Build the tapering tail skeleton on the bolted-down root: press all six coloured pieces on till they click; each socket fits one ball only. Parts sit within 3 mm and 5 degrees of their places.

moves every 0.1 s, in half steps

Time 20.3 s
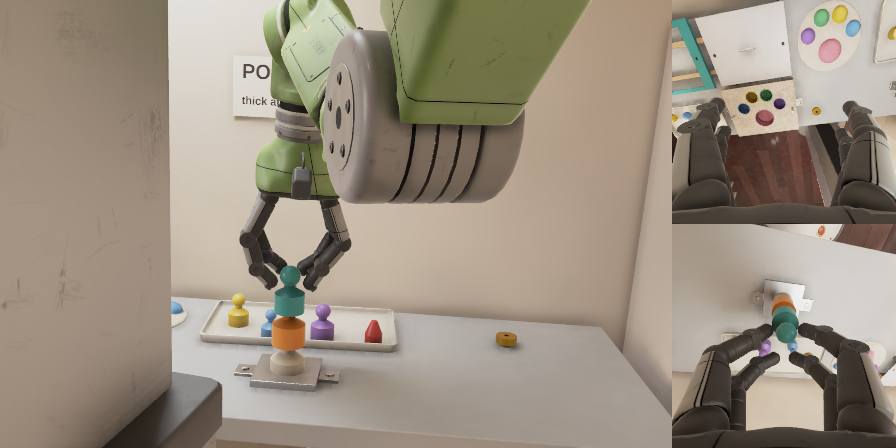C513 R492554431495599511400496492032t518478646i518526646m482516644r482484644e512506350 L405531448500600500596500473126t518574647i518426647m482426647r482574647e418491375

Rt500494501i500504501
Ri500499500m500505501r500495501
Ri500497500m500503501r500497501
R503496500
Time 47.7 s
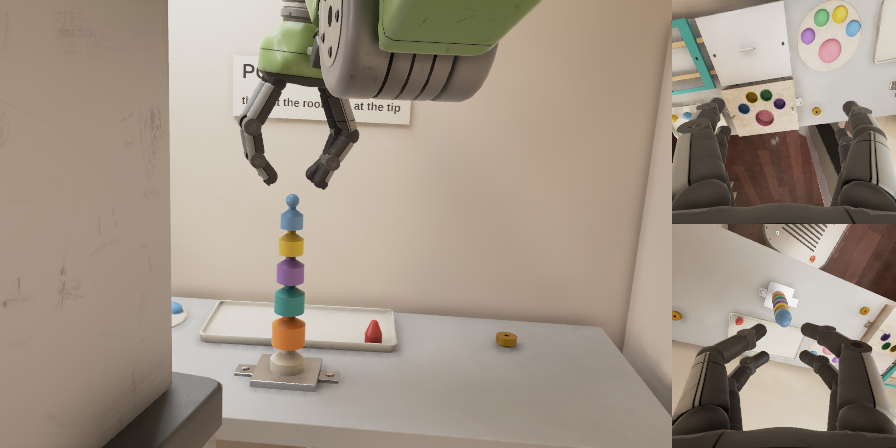C513 R491525432492600501404492474038t518473647i518527646m482526646r482474647e510491361 L405531448500600500596500473126t518574647i518426647m482426647r482574647e418491375

R541498535499494496500e506470525 Le500502500
R554536545499494496500e509492530
R556560549500492497500
R554576545502490496500
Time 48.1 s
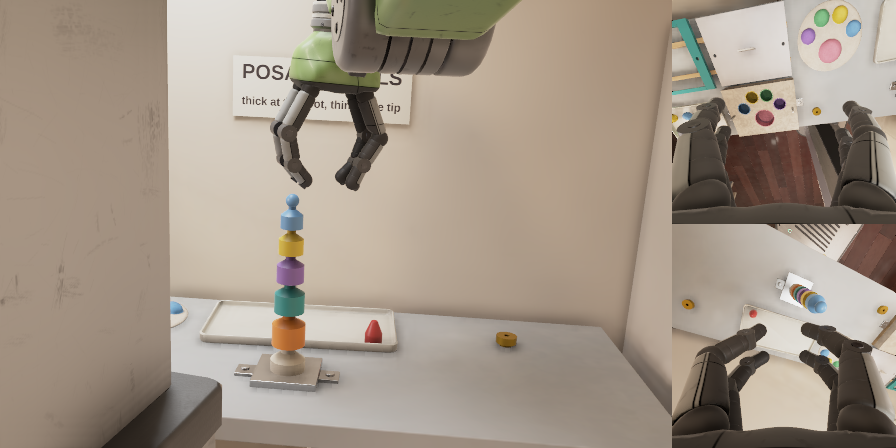C513 R501531440494600499405494470038t518473647i518527646m482526646r482474647e512489367 L405531448500600500596500473126t518574647i518426647m482426647r482574647e418491375

R551580542502490496500
R546586538501490494500
R541588535503490493500
R535592529504490495500
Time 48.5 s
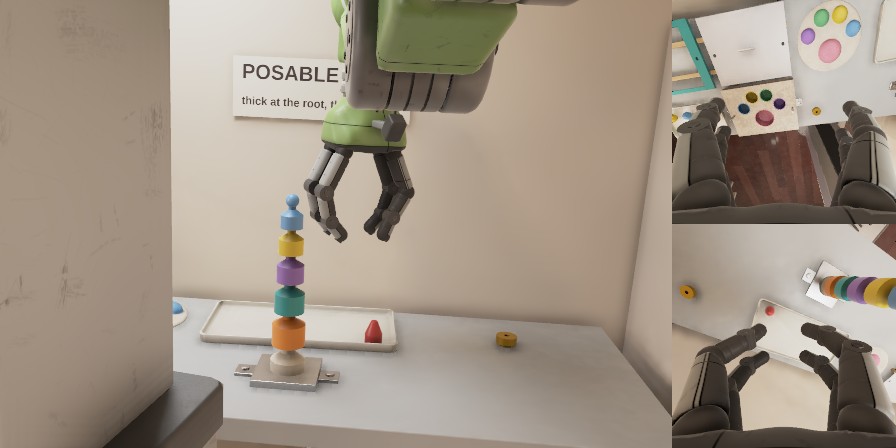C513 R510547449498600499407497463038t518473647i518527646m482526646r482473647e514495373 L405531448500600500596500473126t518574647i518426647m482426647r482574647e418491375

R528594522502492496500
R519586513503494498500
R509572506
R503550500
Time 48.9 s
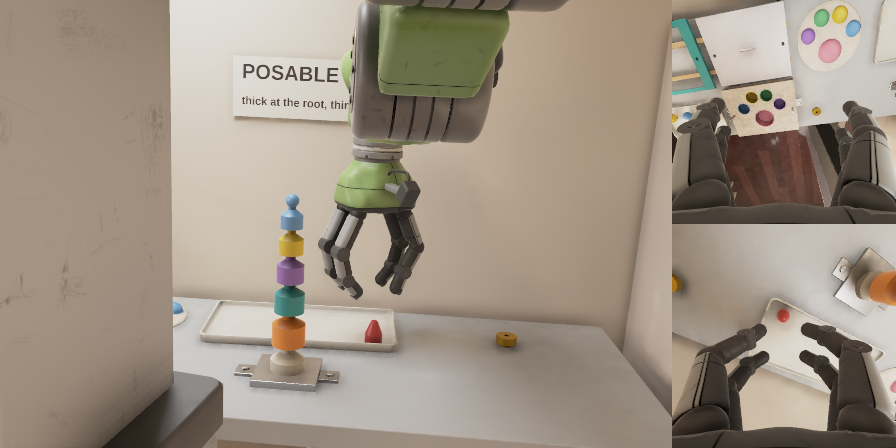C513 R514565453499600499409499459038t518473647i518527646m482526646r482473647e515501376 L405531448500600500596500473126t518574647i518426647m482426647r482574647e418491375

R500530497
R500514497
hold
R499500498
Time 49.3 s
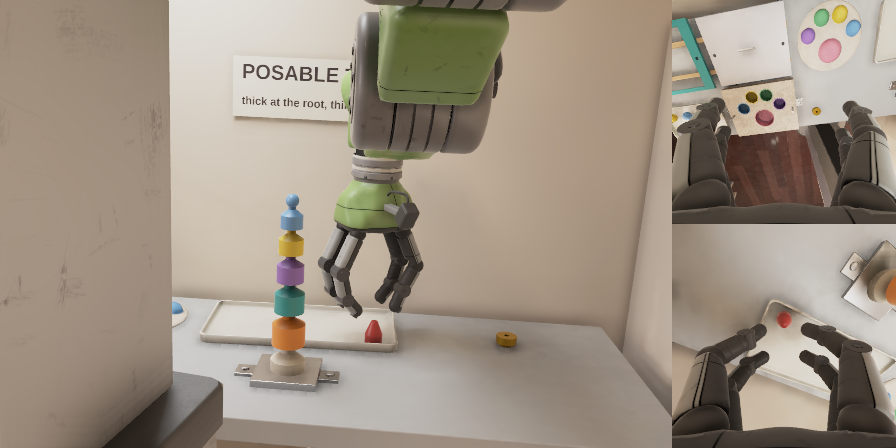C513 R514569453500600500409500459038t518473647i518527646m482526646r482473647e515502376 L405531448500600500596500473126t518574647i518426647m482426647r482574647e418491375

hold
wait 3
R499508498t500506500i500495500m500495500r500505500
R499516498
R499524498r500505500
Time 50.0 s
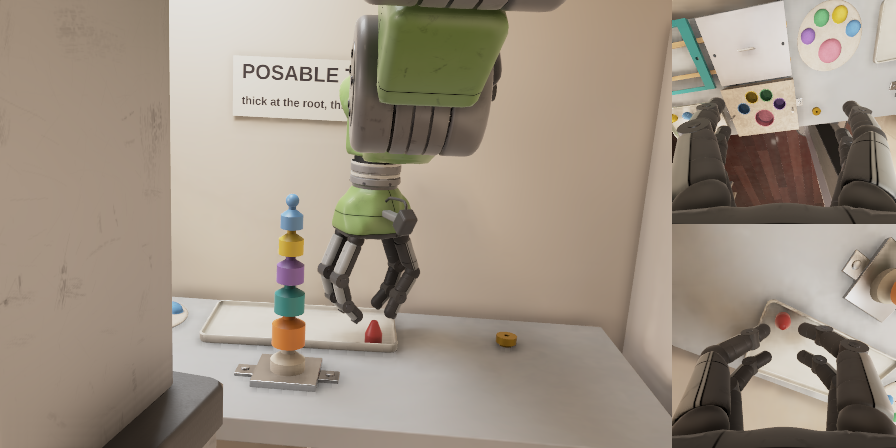C513 R514571453500600500409500459029t518478647i518523646m482523646r482477647e515502376 L405531448500600500596500473126t518574647i518426647m482426647r482574647e418491375

R502524499t500506500i500495500m500495500r500505500
R502522499t500505500i500495500m500496500r500505500
R500518497t500505500m500496500r500505500
Rt500506500i500495500m500495500r500505500
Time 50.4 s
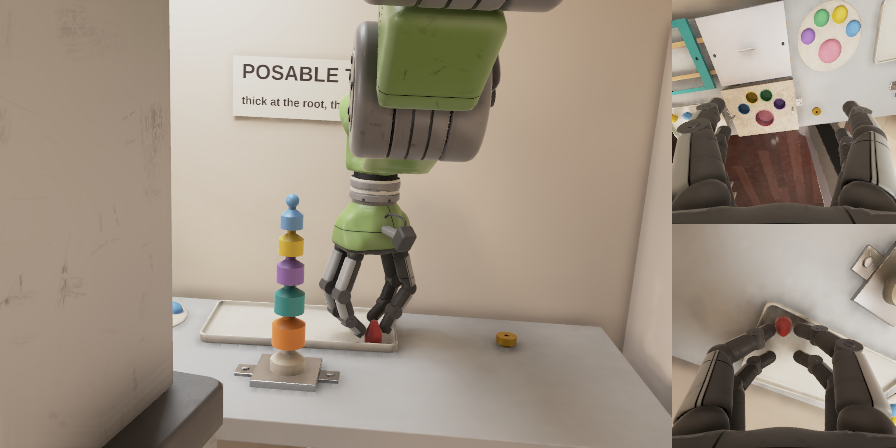C513 R514576453500600500409500459018t518484647i518518646m482518646r482483647e515503376 L405531448500600500596500473126t518574647i518426647m482426647r482574647e418491375

Rt500505500i500495500r500505500
Rt500505500i500495500m500495500r500505500
Rt500500499i500501500m500495500r500505500
Ri500500499r500504500
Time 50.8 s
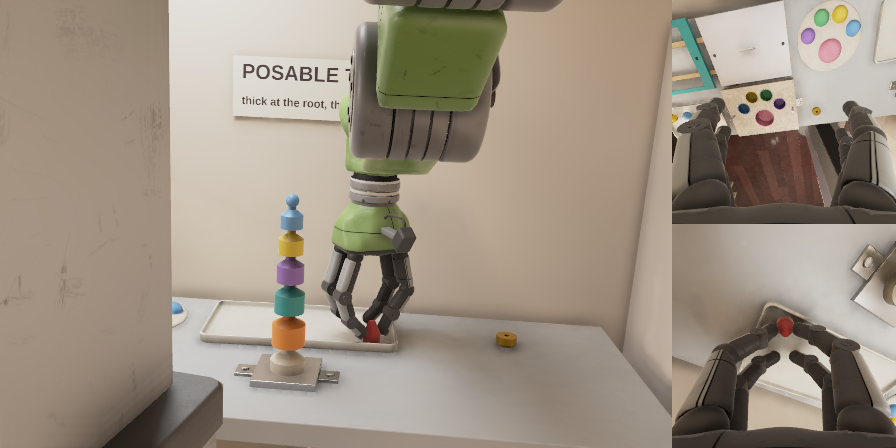C513 R514576453500600500409500459015t518486647i518518647m482513646r482488647e515504376 L405531448500600500596500473126t518574647i518426647m482426647r482574647e418491375

Rt500507498i500491497m500495498r500506498
Rt500517494i500477491m500483492r500518491
R502496499t500524488i500466483m500472484r500528483
R502484499t500525486i500464480m500473483r500527482
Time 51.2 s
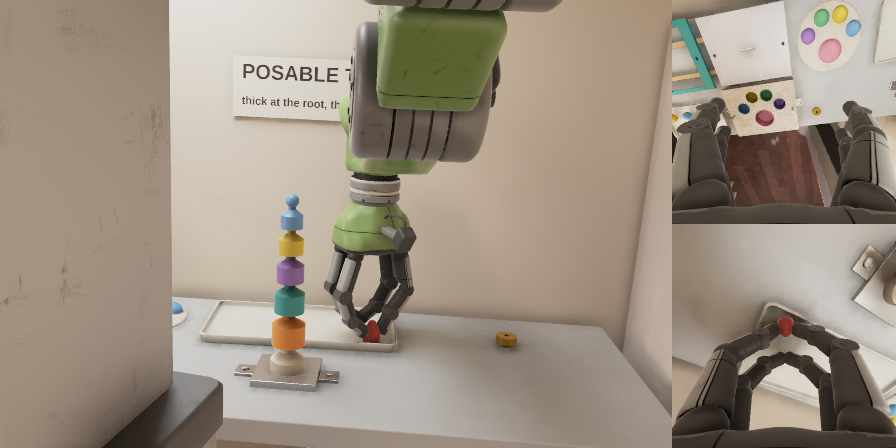C513 R514576453500600500409500459010t518489646i518515646m482506644r482496643e515504376 L405531448500600500596500473126t518574647i518426647m482426647r482574647e418491375

R499466498t500525486i500464480m500474484
R499434498r500525484
R497408495
R489392488
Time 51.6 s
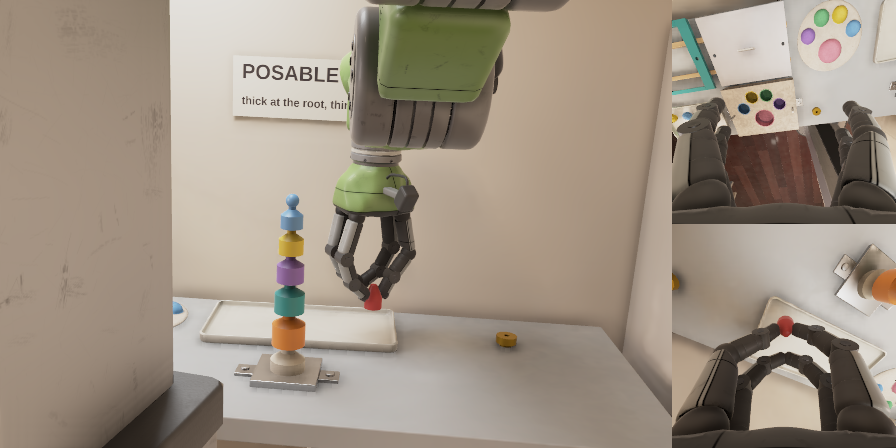C513 R514561453500600501409500459010t518490646i518515646m482506643r482496643e515501375 L405531448500600500596500473126t518574647i518426647m482426647r482574647e418491375

R478390479
R467394470
R458398461
R448406453
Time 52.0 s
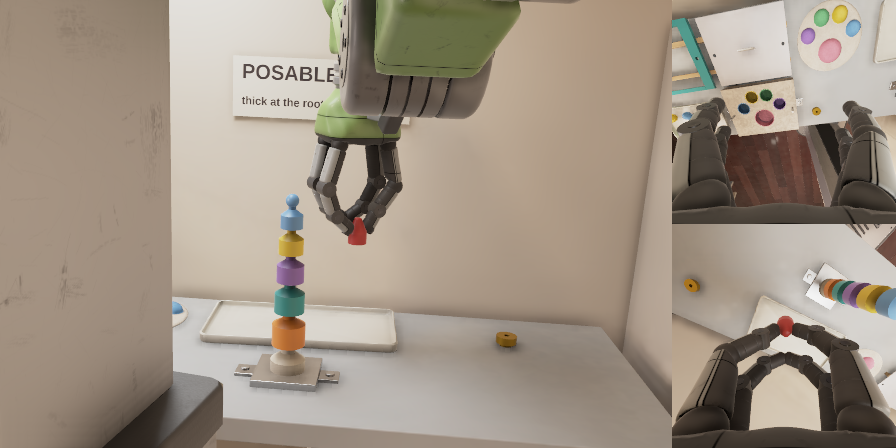C513 R507540446500600501409500459010t518490646i518515646m482506643r482496643e513495371 L405531448500600500596500473126t518574647i518426647m482426647r482574647e418491375

R441412446
R438420443
R438428443
R446448450
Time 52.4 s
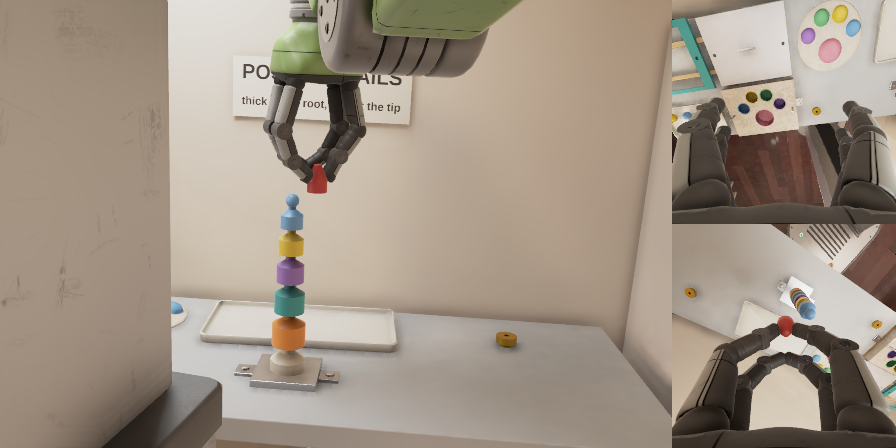C513 R494525435500600501409500459010t518490646i518515646m482506643r482496643e510488364 L405531448500600500596500473126t518574647i518426647m482426647r482574647e418491375

R455468460
R473494475
R488510486
hold
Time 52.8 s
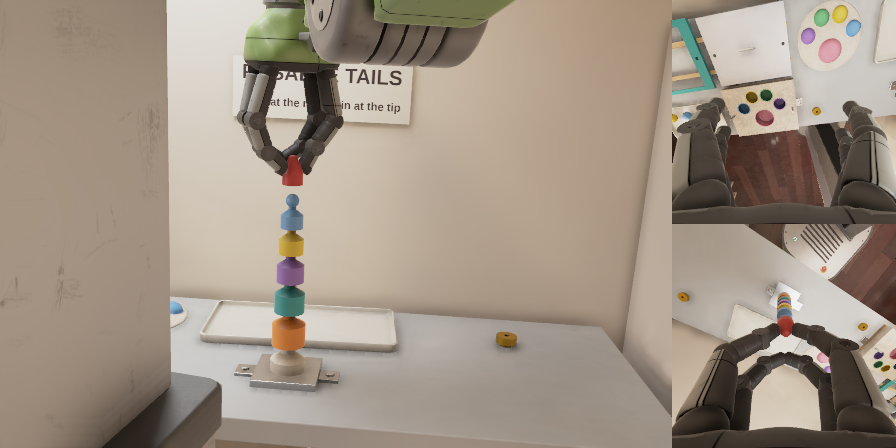C513 R490524431500600500409500459010t518490646i518515646m482506643r482496643e509487361 L405531448500600500596500473126t518574647i518426647m482426647r482574647e418491375

R500504497
hold
hold
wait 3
R502508499498500501500
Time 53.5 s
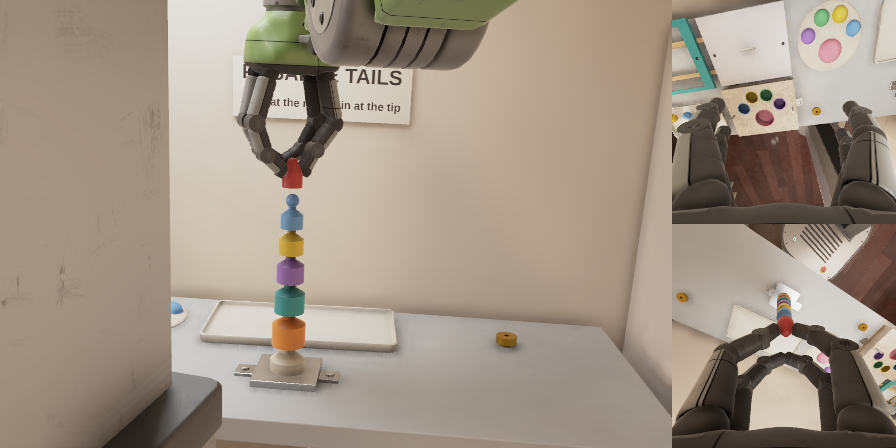C513 R490524431500600500409500459010t518490646i518515646m482506643r482496643e509487360 L405531448500600500596500473126t518574647i518426647m482426647r482574647e418491375

R503516500
R503518500498500501500
R500514500
R500514497
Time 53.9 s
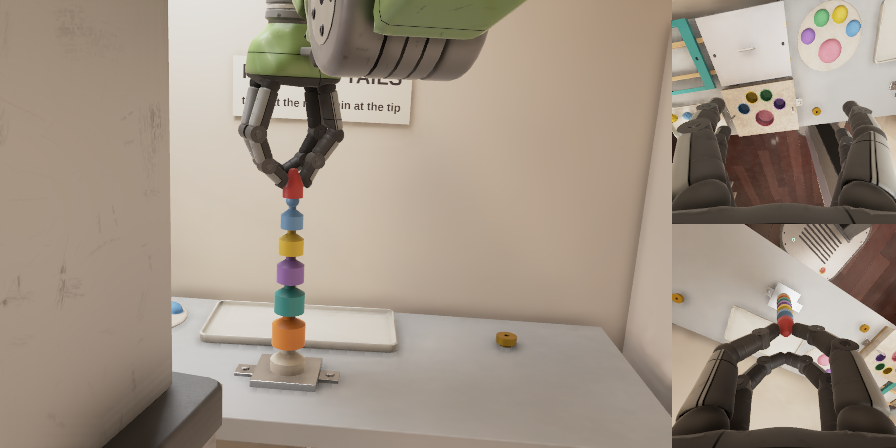C513 R490527431499600499409499459010t518490646i518515646m482506643r482496643e509489361 L405531448500600500596500473126t518574647i518426647m482426647r482574647e418491375

R500516497e500504497
R502522496e501504494
R502526496e501508494
R502530496e501514494
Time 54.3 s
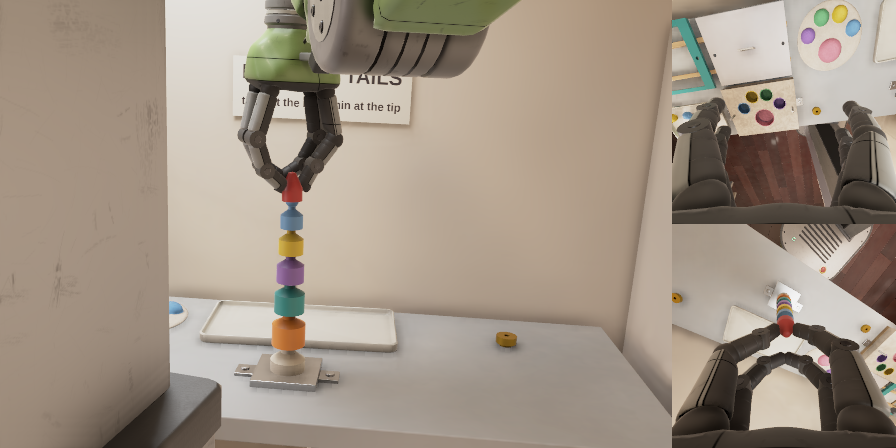C513 R490528431499600499409499459010t519490646i518516646m482506643r482496643e509489361 L405531447500600500596500473126t518574647i518426647m482426647r482574647e418491375

R502532496
R502526496
R501524494
R501516494
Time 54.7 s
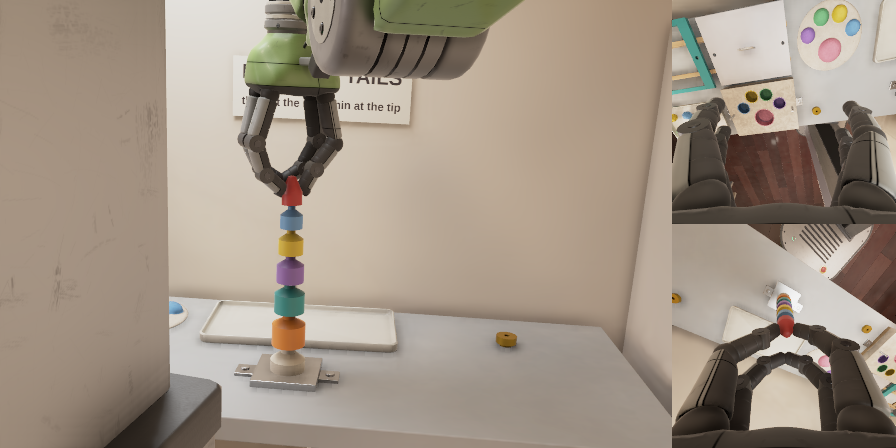C513 R490529431499600499409499459010t519490646i518516646m482506643r482496643e509489361 L405531447500600500596500473126t518574647i518426647m482426647r482574647e418491375

R502508496
R502502496
R502496496
hold
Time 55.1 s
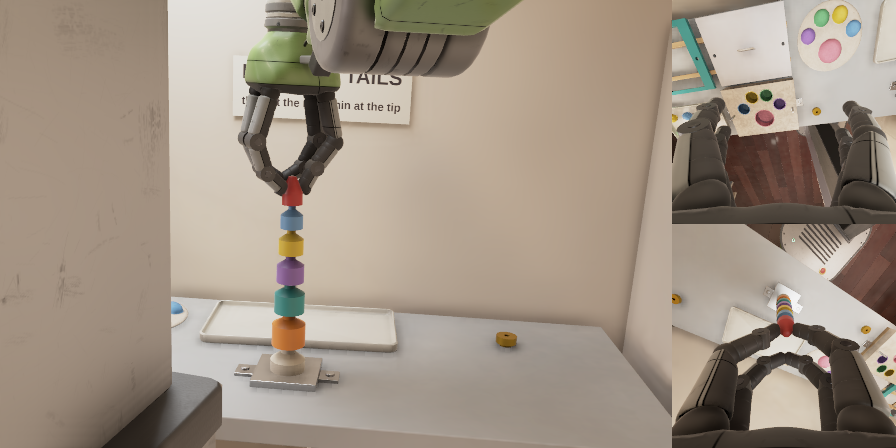C513 R490529431499600498409498459010t519490646i518516646m482506643r482496643e509488361 L405531448500600500596500473126t518574647i518426647m482426647r482574647e418491375

hold
hold
hold
hold
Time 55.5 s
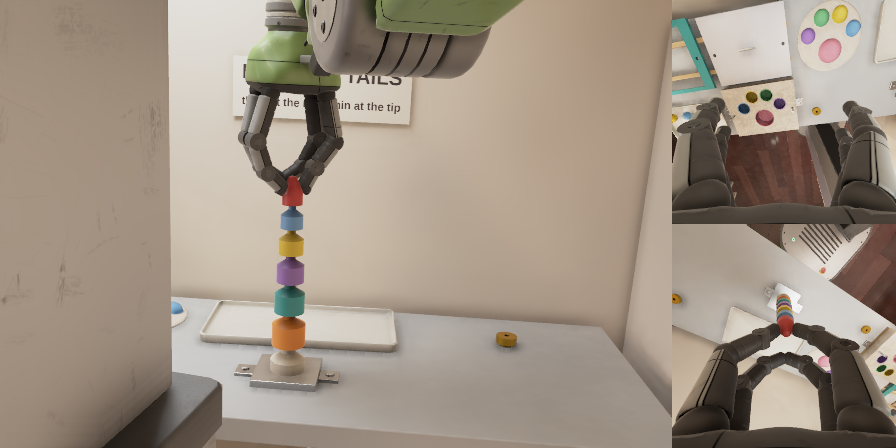C513 R490529431499600499409498459010t519490646i518516646m482506643r482496643e509489360 L405531448500600500596500473126t518574647i518426647m482426647r482574647e418491375

Rt500519491i500472486m500481489r500520489
Rt500507498i500490497m500493497r500507497
Rt500499500i500501500m500501500r500499500
Ri500501500m500501500r500499500
Rt500499499i500501500m500501500r500499500
Rt500498499i500502499m500502499r500498499
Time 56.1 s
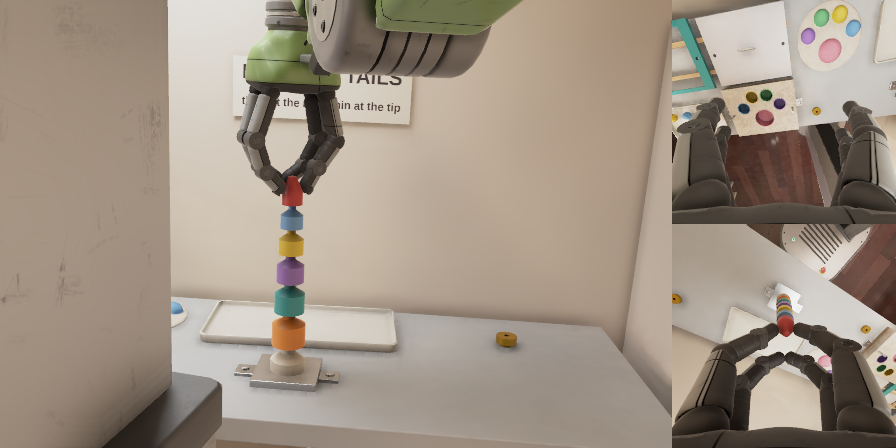C513 R490529431499600499409498459015t519487646i518518647m482508644r482493644e509489360 L405531448500600500596500473126t518574647i518426647m482426647r482574647e418491375

Rt500494499i500505499m500506500r500493500
Rt500487500i500512500m500514502r500485502
Rt500484501i500515500m500520503r500479503
Ri500511500m500517502r500482502
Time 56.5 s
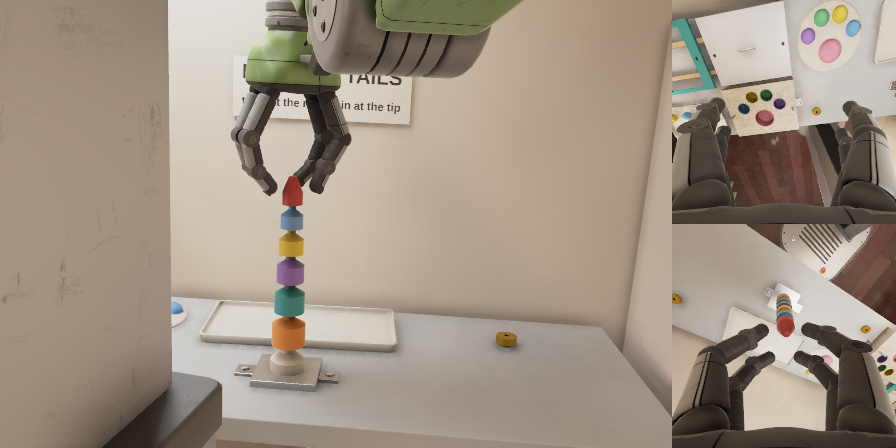C513 R490529431499600499409498459040t519473646i518530647m482523646r482478646e509489360 L405531448500600500596500473126t518574647i518426647m482426647r482574647e418491375

Rt500493500i500504500m500511501
hold
R500496497t500499500m500503500
R500486497i500499500
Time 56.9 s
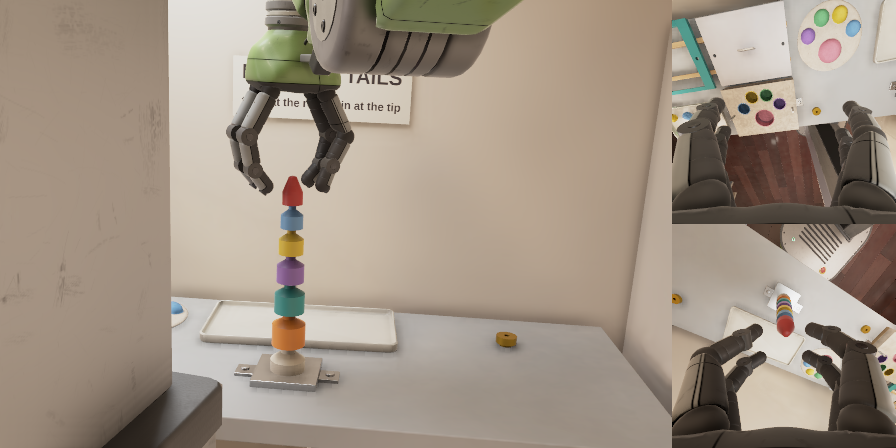C513 R490528431499600499409498459047t519469646i518532646m482530646r482470646e509488360 L405531448500600500596500473126t518574647i518426647m482426647r482574647e418491375

R499470498
R488450501
R472438505
R441448510
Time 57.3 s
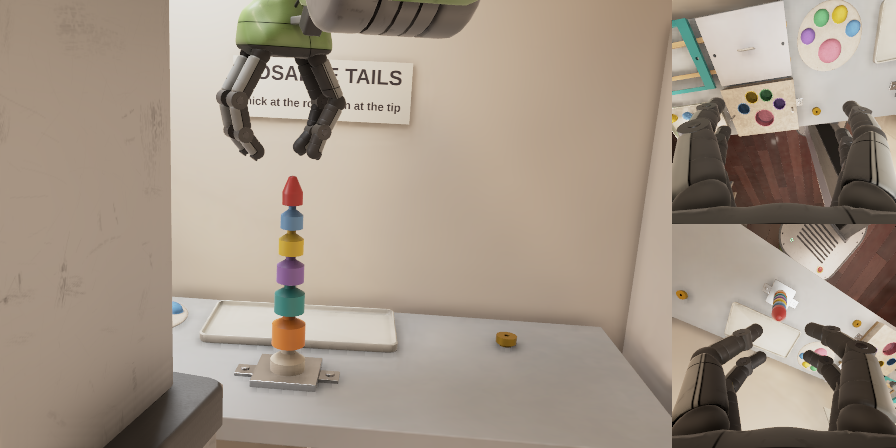C513 R486518432499600499409499459046t519469647i518531646m482531646r482470646e508482362 L405531448500600500596500473126t518574647i518426647m482426647r482574647e418491375

R415470515
R411490516
R424496514
R448498509
